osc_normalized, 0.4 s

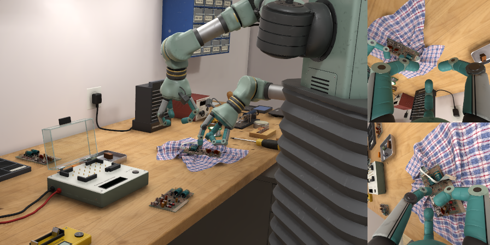R 565 215 804, -2 67 -74, 2 -74 -67, 9, tips 0 0 147, 16 9 109, -16 10 108. L 522 321 885, 24 -6 -97, -54 82 -18, 42, tips 0 29 133, 25 -14 133, -25 -14 133. Camera -817 650 1215, 94 -25 -23, -25 -97 4

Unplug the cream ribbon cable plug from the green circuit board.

[0.000, 0.000, 0.000, 0.000, 0.000, 0.000, 0.87, 0.000, 0.000, 0.000, 0.000, 0.000, 0.000, 0.000, 0.000, 0.000, 0.146, -0.141, -0.194, 0.020, 0.248, -0.379, 0.41, 0.000, 0.000, 0.000, 0.000, 0.000, 0.000, 0.000, 0.000, 0.000]
